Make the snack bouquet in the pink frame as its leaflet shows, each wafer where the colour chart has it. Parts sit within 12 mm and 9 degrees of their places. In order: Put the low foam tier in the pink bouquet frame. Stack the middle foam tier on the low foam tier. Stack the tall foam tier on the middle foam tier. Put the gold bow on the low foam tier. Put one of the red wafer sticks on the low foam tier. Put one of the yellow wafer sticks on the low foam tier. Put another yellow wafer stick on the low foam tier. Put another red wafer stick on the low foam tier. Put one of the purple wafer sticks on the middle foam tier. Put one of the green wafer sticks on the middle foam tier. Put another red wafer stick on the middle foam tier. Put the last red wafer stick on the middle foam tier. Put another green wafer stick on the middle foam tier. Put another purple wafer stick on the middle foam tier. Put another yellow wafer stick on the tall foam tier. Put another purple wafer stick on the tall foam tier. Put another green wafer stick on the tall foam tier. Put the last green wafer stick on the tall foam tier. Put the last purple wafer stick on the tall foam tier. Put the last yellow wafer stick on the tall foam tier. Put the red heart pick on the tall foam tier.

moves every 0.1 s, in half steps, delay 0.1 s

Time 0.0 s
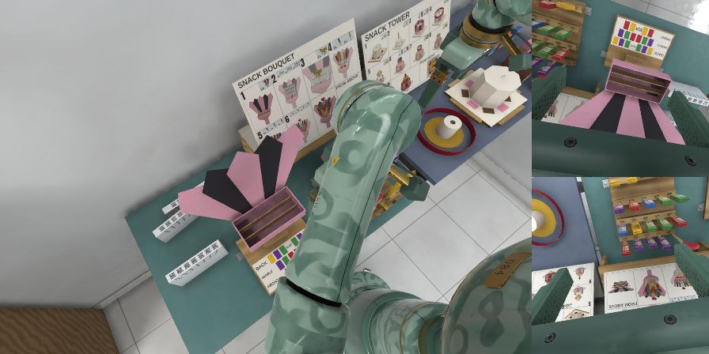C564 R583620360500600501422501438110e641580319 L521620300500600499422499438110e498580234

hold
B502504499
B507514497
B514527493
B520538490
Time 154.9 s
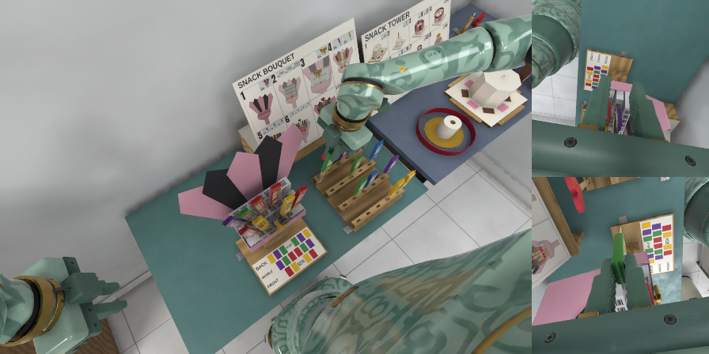C564 R525648338488599494558502419012e602578347 L429619257514598512443499582022e416566179

R434432456495498506500e444472507
R428458451495498506500e432482505
R425480448
R435496453
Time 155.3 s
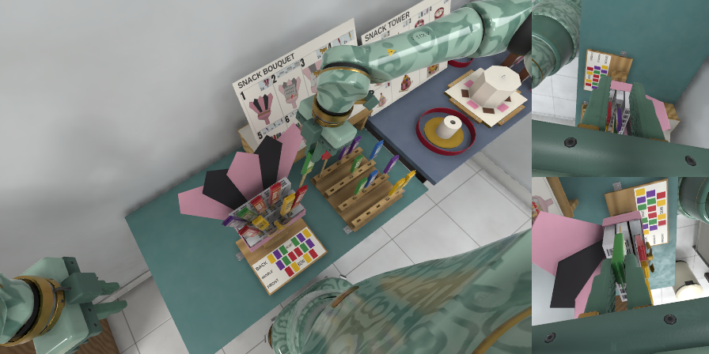C564 R511634328485598491559502419012e590572349 L429619257514598512443499582022e416566179

R451504465
R475504481
hold
hold
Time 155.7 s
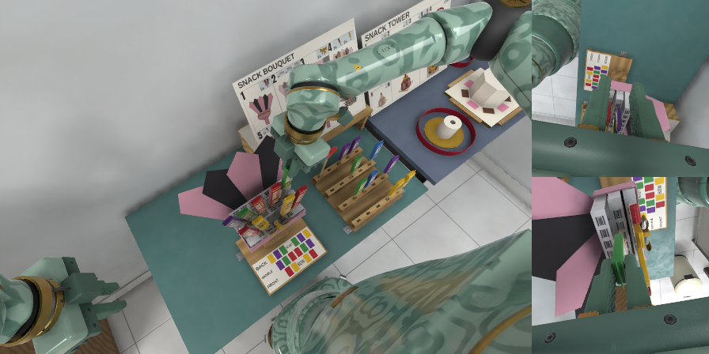C564 R500634320484598491559502419012e578574348 L429619257514598512443499582022e416566179

hold
R498510501500502500500
R497518499
R499522496
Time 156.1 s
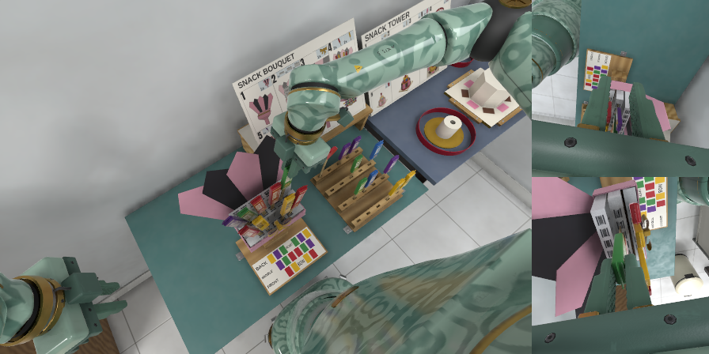C564 R500635320484598491558502419012e578574348 L429619257514598512443499582022e416566179

R497526499
R496532499
R494534495
R496532495
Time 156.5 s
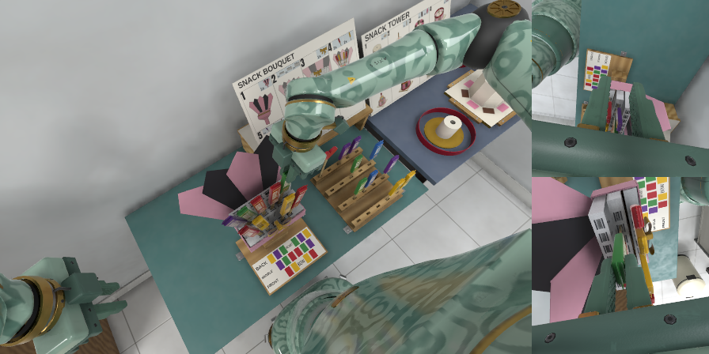C564 R499641320484598491558502419012e577578347 L429619257514598512443499582022e416566179

R497526497
R499516498
hold
hold
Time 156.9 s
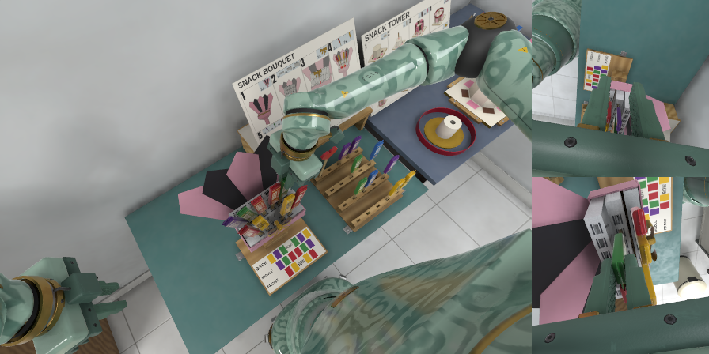C564 R498647319484598491558502419012e575581346 L429619257514598512443499582022e416566179

hold
R500498500500500500510
hold
hold
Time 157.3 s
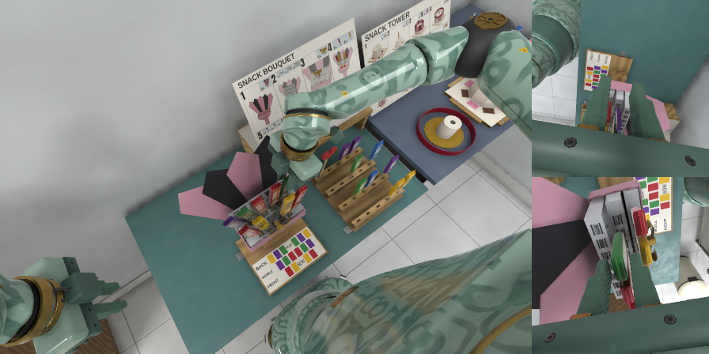C564 R498647319484598491558502419022e576581346 L429619257514598512443499582022e416566179

hold
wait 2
R505472503
R514450510
R535470531503500497500
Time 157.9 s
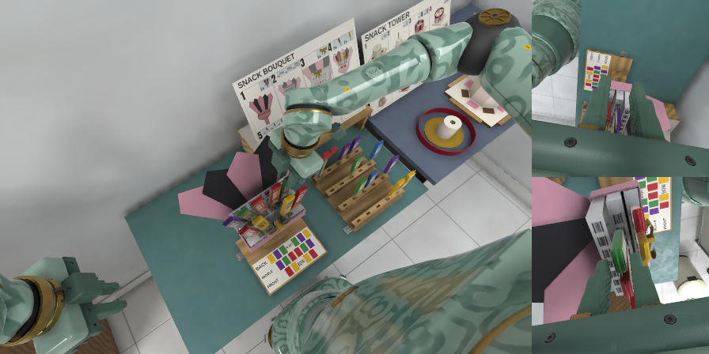C564 R499643320484598491558502419022e576580347 L429619257514598512443499582022e416566179

R554506552505500494500
R562532564503500495500
R565546566503500495512
R565552566504500492500
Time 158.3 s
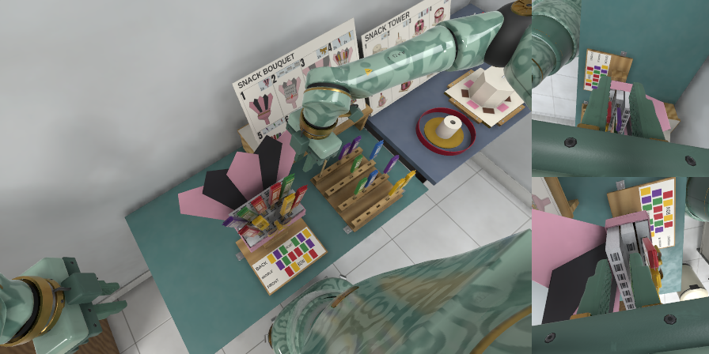C564 R510645332487599493558502419027e586578348 L429619257514598512443499582022e416566179

R563552566506500492500e541506497
R565552567506500494500e539504496
R563550568505500494500
R565550566505502494500
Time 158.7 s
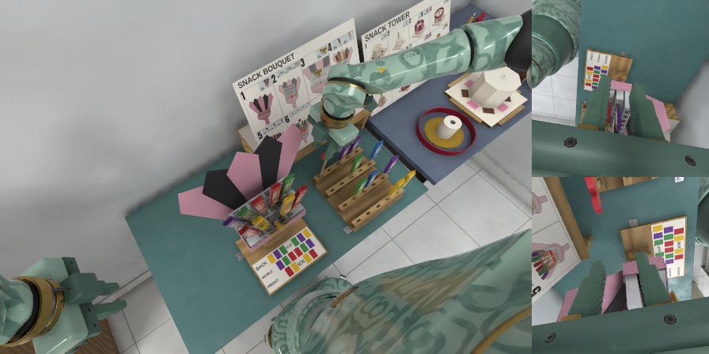C564 R524657347492600496558502419034e597580348 L429619257514598512443499582022e416566179

R565552566505502494500
R562552564506500494500
R560556563504500492500
R555564556505500494500
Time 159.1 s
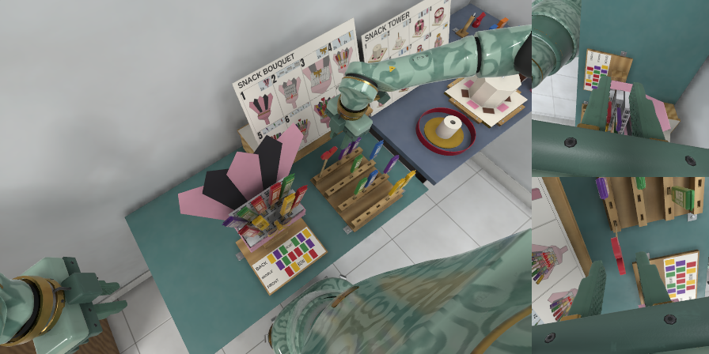C564 R536667360496600499558502418034e604583346 L429619257514598512443499582022e416566179

R548570546
R537566530
R525554519502500499500
R511530509
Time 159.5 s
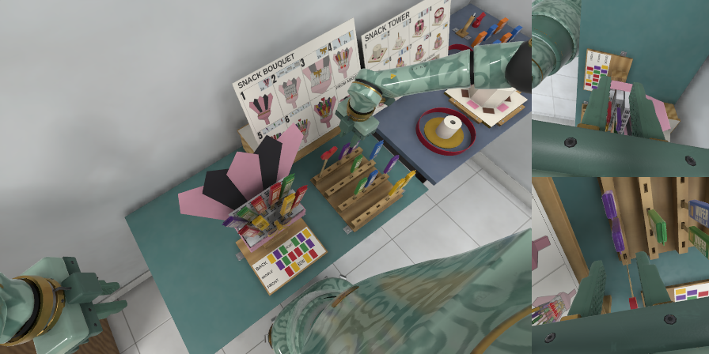C564 R547682370499600501558501418034e605590344 L429619257514598512443499582022e416566179

hold
hold
hold
R502514499500500500497
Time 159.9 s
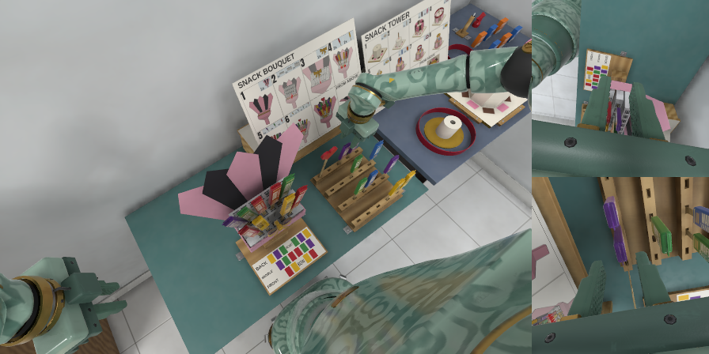C564 R548686371499600501558502419034e604592344 L429619257514598512443499582022e416566179

R500530500499500498496
R498538501
R499536503500500500497
R497530505
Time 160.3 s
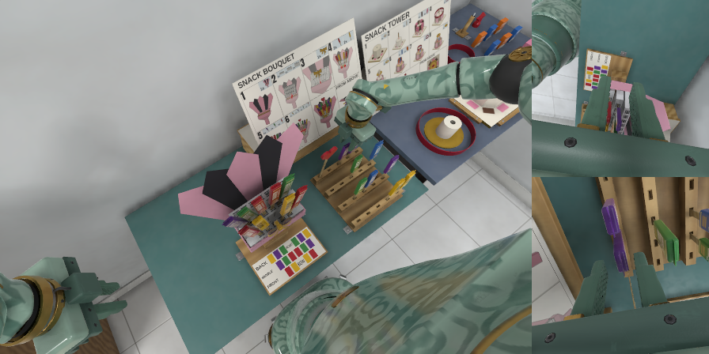C564 R548692371500600501558501418027e601595343 L429619257514598512443499582022e416566179

R495522506500500500497
hold
R499502503502500499497
hold
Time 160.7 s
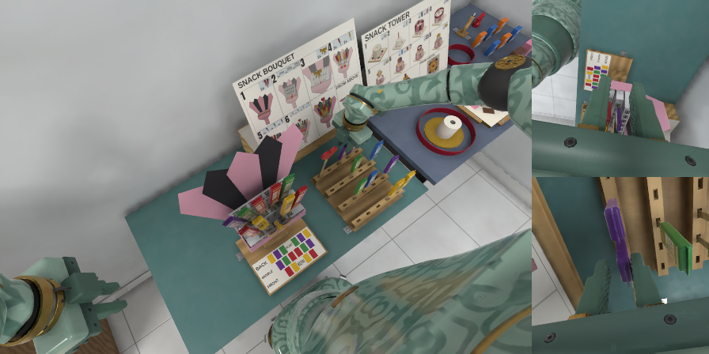C564 R547696372500600501558501418021e598598343 L429619257514598512443499582022e416566179

R502500499501500502497
hold
R500498500500500500497
R500498500
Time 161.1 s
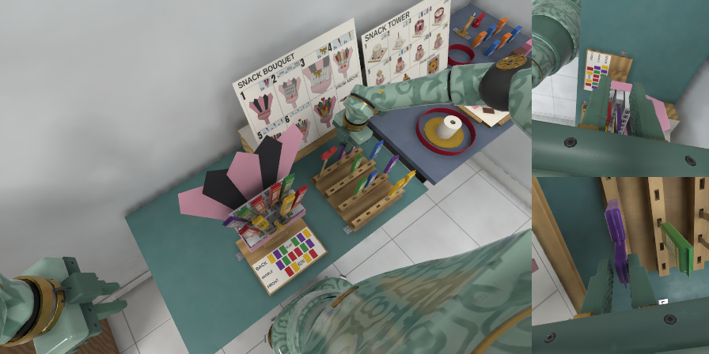C564 R547697372499600501558501418015e599598342 L429619257514598512443499582022e416566179

R500500500500500500497
hold
R501500497500500500497
hold
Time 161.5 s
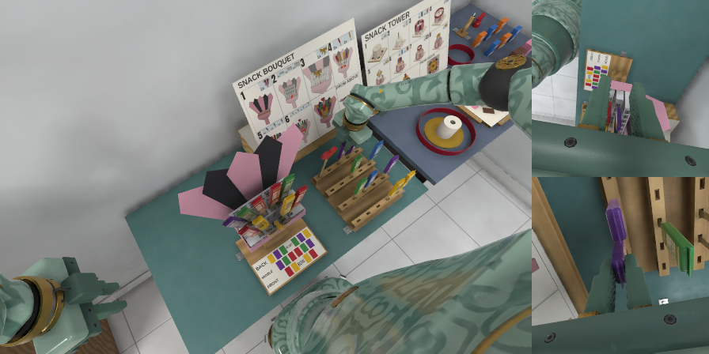C564 R547696373499600501558501418012e598598343 L429619257514598512443499582022e416566179

hold
hold
R500472500
R502440499
R507416487e536444514
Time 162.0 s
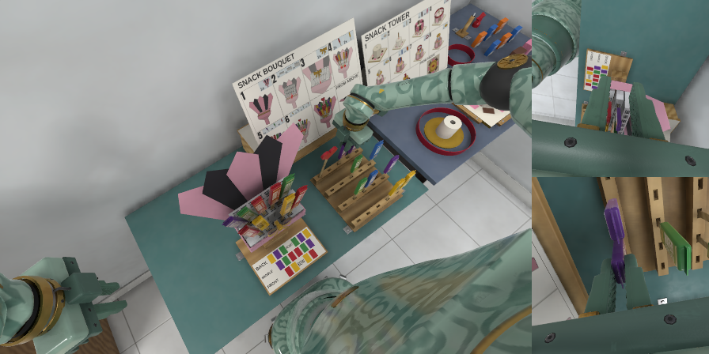C564 R547694372499600501558501419011e600597343 L429619257514598512443499582022e416566179

R512406473
R511402461
R502404453
R484402457
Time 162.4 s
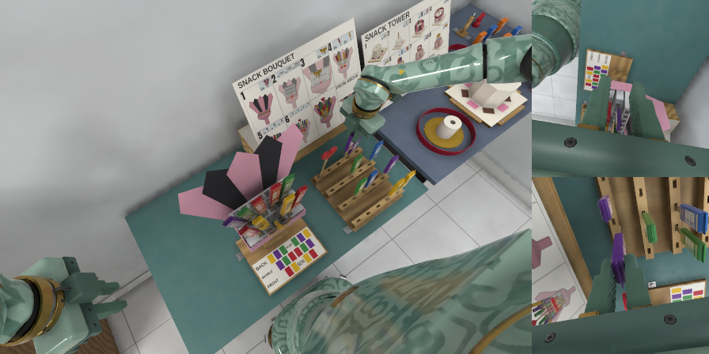C564 R549675367499600502558502419011e610585345 L429619257514598512443499582022e416566179

R468402464498500501500
R454408460495500504500
R444414450492498509500
R437428440490498514500
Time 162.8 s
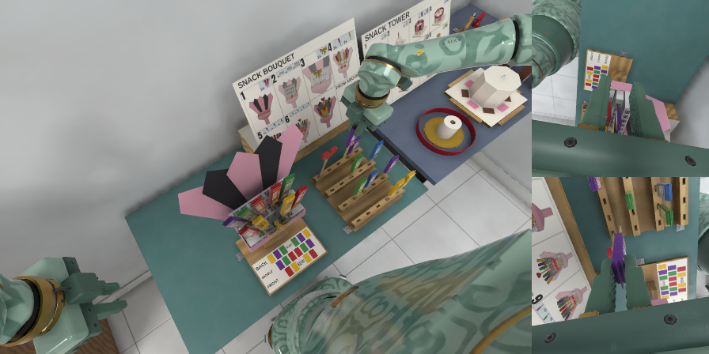C564 R543654358498600501558502418011e613576345 L429619257514598512443499582022e416566179

R430438432486500517500e477486507
R425448427483500520500e471492507
R422454426484500522500
R420466427487500519500
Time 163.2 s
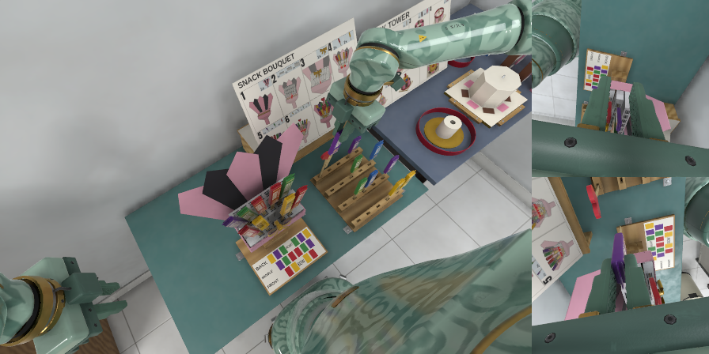C564 R529640344486599492558502419011e608573346 L429618257514598512443499582022e416566179

R421482430490500514500
R432496444492500509500
R447504460
R472506477499500503500
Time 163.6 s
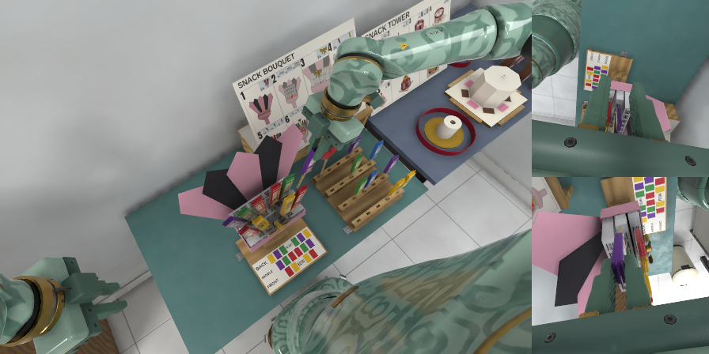C564 R512635330476596484558501418011e598575348 L429619257514598512443499582022e416566179

R491502492
hold
hold
R497506499
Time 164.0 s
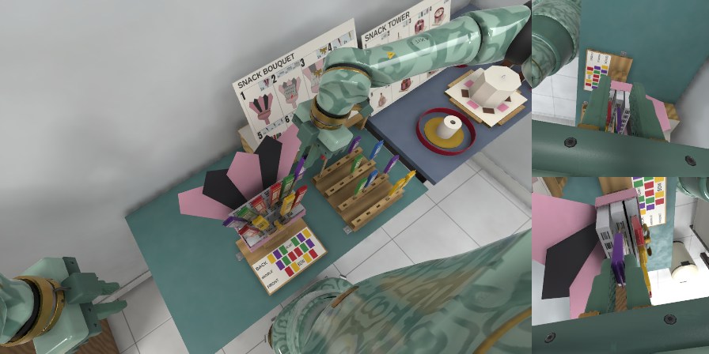C564 R509636327475595484558501418011e594577348 L429618257514598512443499582022e416566179

R494514495501498502500
R494522494
R496526493
R494530494
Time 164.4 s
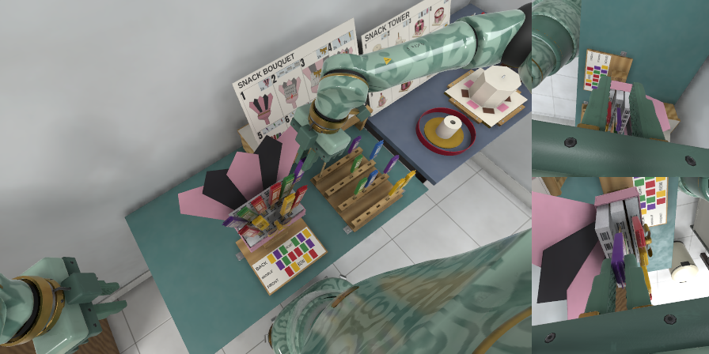C564 R508639326474595484559502419011e593578348 L429619257514598512443499582022e416566179

R492532494
R492530494
R494526495
R497516499
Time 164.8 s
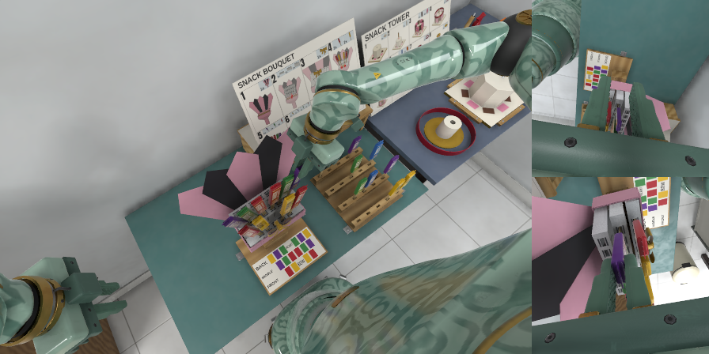C564 R506645325474595483559502419011e591582347 L429619257514598512443499582022e416566179

hold
hold
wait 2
R499498498500500500511
hold
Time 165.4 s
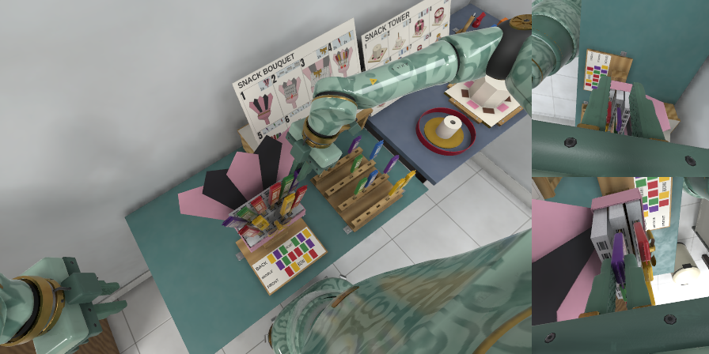C564 R506648324474595484559502419011e590583347 L429619257514598512443499582022e416566179

hold
hold
hold
hold
R510472505e508478504
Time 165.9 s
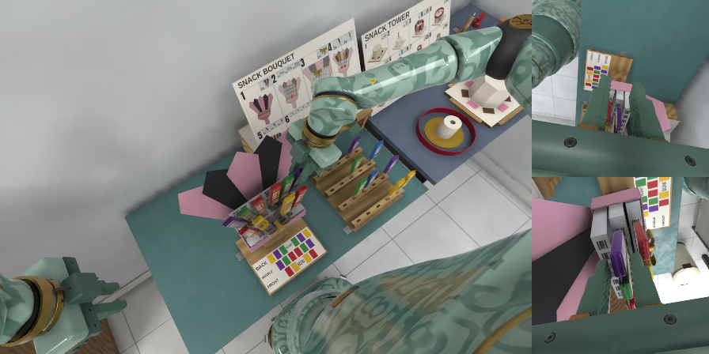C564 R505648324474595484559502419022e590583347 L429619257514598512443499582022e416566179

R524450511
R553472515501500497500
R581514512
R594540512503502497500
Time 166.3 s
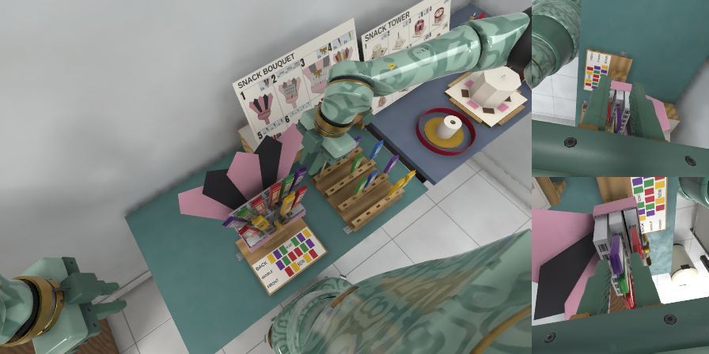C564 R511642326475595484559502419022e596579348 L429619257514598512443499582022e416566179

R596552512503502495512
R595556510
R595558510501500496500
R593556510503500495500
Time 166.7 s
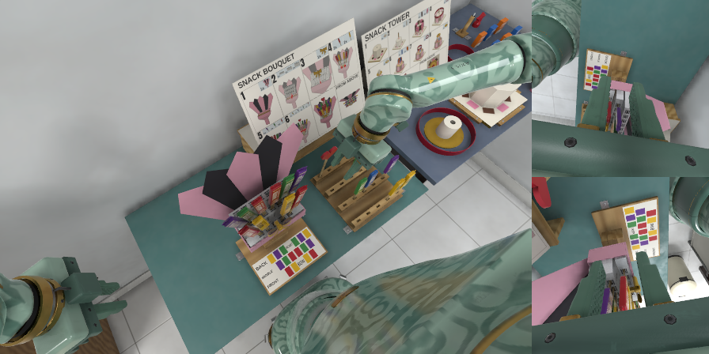C564 R534654329477596486558502419034e615581343 L429619257514598512443499582022e416566179

R593558510
R593556510503500497500e563496466
R595556510503500495500e557490467
R593556510503500495500
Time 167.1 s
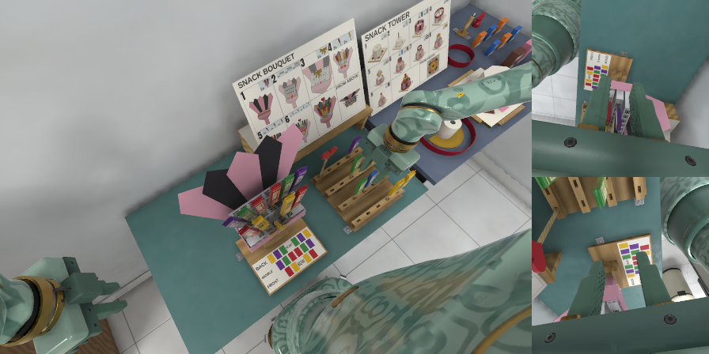C564 R555666332480597487558502419034e630582336 L429618257514598512443499582022e416566179

R593556510
R593556515503502497500
R586556519
R566550523501500497500
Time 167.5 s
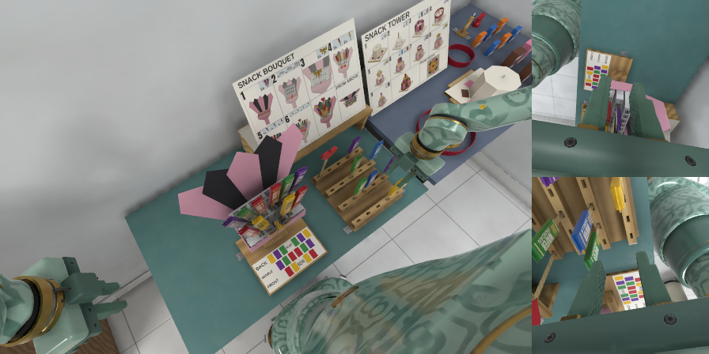C564 R573678335482598489558502418034e640581329 L429618257514598512443499582022e416566179

R548540525
R524522516
R508508506
hold
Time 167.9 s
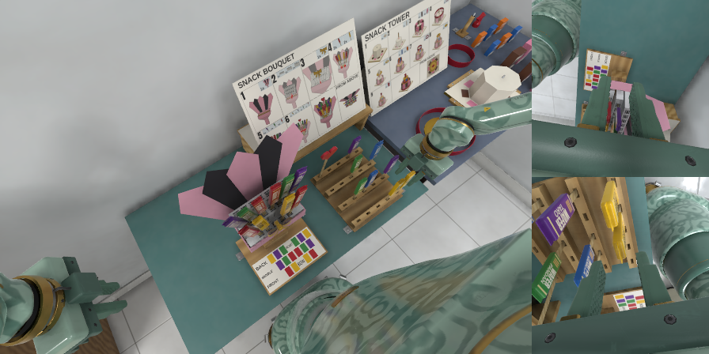C564 R584687339483598489558501418034e642582327 L429619257514598512443499582022e416566179

hold
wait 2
R497498499
hold
hold
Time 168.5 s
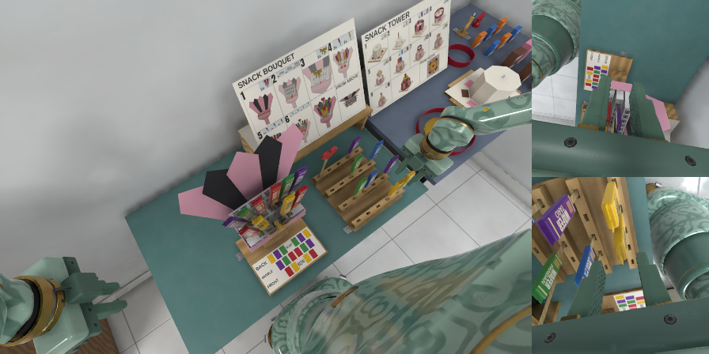C564 R584687339483598489558501418034e642582327 L429619257514598512443499582022e416566179

hold
R505508490
R509520481499500503497
R506532486
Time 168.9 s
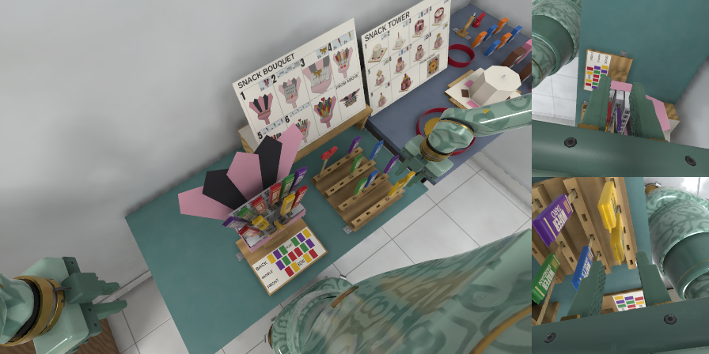C564 R584688338482598489558501418034e642582327 L429619257514598512443499582022e416566179

R501540496500500500497
R497536503
R499538504499500498497
R499540504
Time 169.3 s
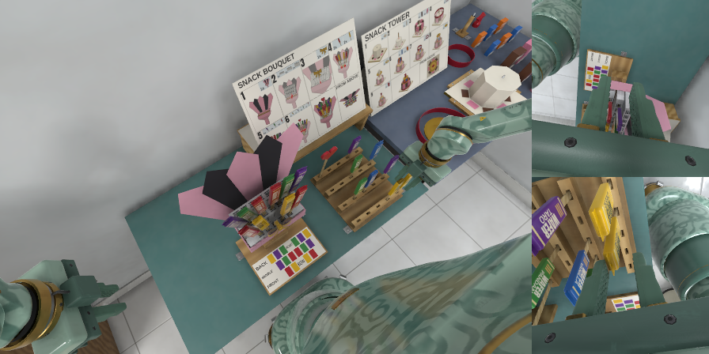C564 R584691337481598491558503418024e641584328 L429619256514598512443498582022e416566179

R502504508498500501500
R502504506498500501500
hold
hold
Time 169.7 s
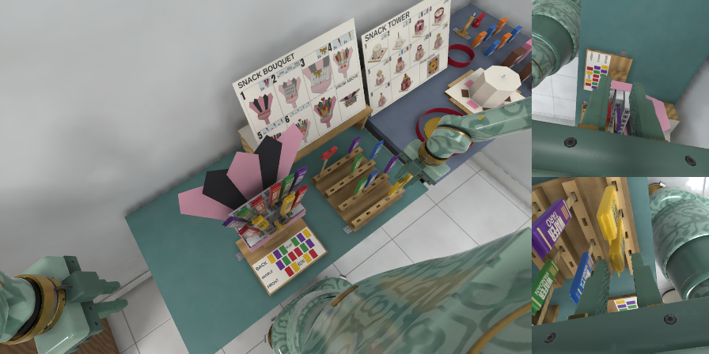C564 R584693339481598491558503418025e641584328 L429619258514598511443499582022e416567179

hold
R496498501497500499500
R495504504
R497510503497500499500
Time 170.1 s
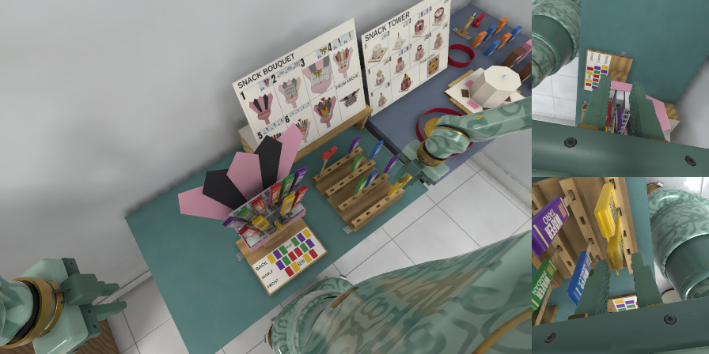C564 R583692338482598490558502418025e640585328 L429618257514598512443499582022e416566179

R499516498499500498497
R504516492500500500500
R506512492500500500497
R505508494
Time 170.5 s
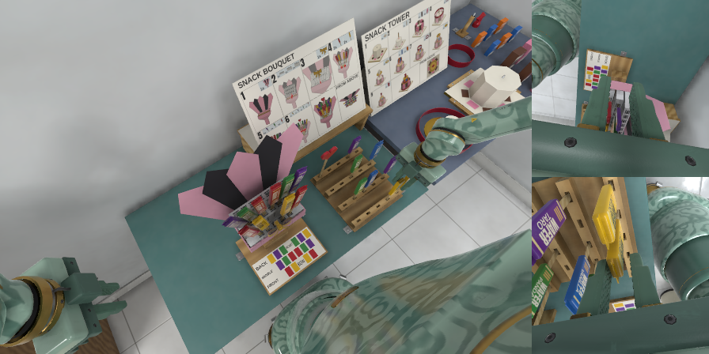C564 R583695338482598489558501418019e638586329 L429619257514598512443499582022e416566179

R501502497500500500497
hold
R500498500500500500497
hold
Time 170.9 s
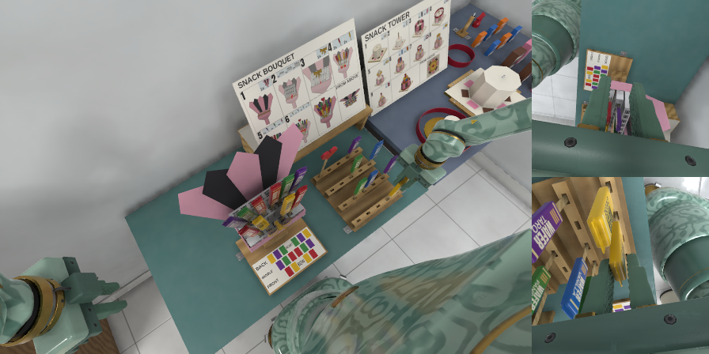C564 R584696337482598489558501418016e638587329 L429619257514598512443499582022e416566179

R500500500500500500497
hold
hold
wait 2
R502500499501500502496
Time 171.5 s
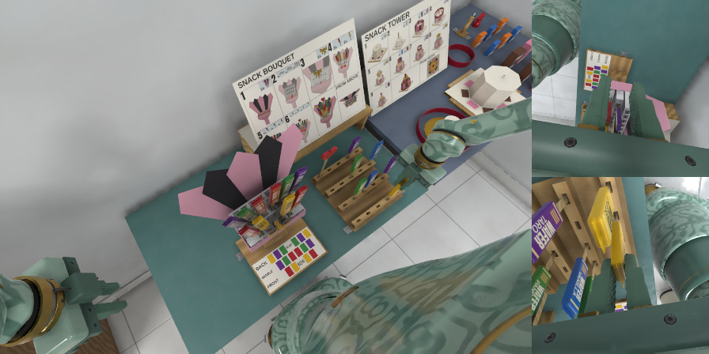C564 R584696337483598489558501418011e638587329 L429619257514598512443499582022e416566179

R502502499501500502509
hold
hold
hold
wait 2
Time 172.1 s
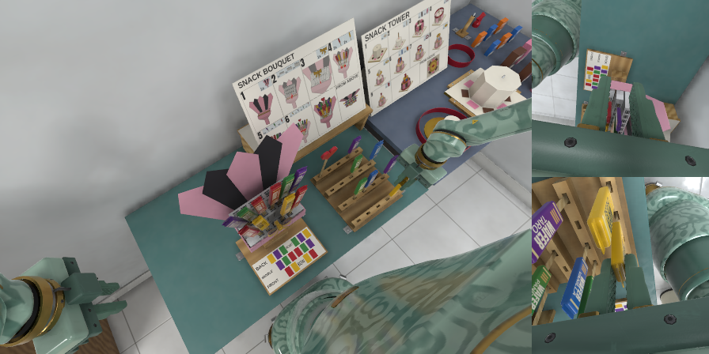C564 R584696337482598489558502418012e638587329 L429619257514598512443499582022e416566179

R502474499
R502444499
R500416500499500498500
R497402497
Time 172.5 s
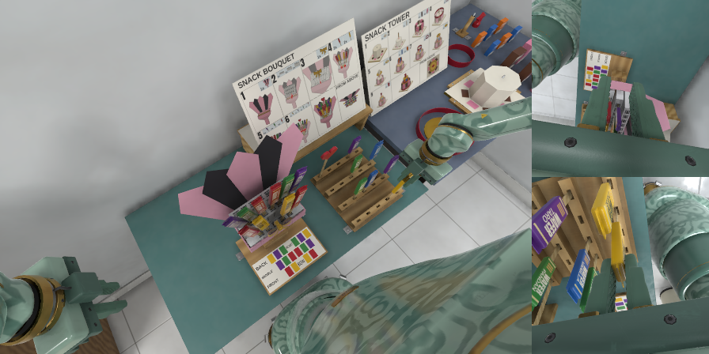C564 R584688337482598489558502418012e641583327 L429619257514598512443499582022e416566179

R487396498
R472398498
R451408497499498498500
R430422497501498497500
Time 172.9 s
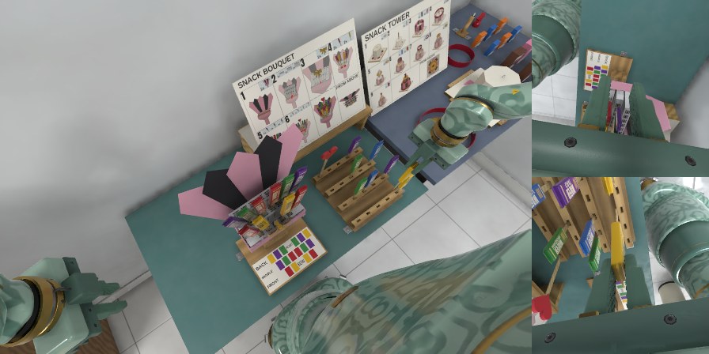C564 R580666337483598490558501418012e648575322 L429618257514598512443499582022e416566179

R413436498501500497500
R407444498501500497500e440508555
R405448499501500497500
R405448497501500497500
